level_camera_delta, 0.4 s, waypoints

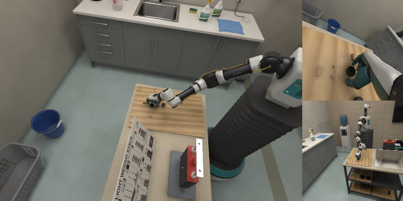R 79 1021 717, 0 100 0, -83 0 55, 32, tips 15 15 124, 15 79 125, 6 44 74, -10 40 66, -21 39 60. Base. Camera 1048, 6 80 60, 100 -7 0

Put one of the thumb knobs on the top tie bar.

R500500500500500500491t500506500i500493500m500500500r500500500l500500500 B500500500
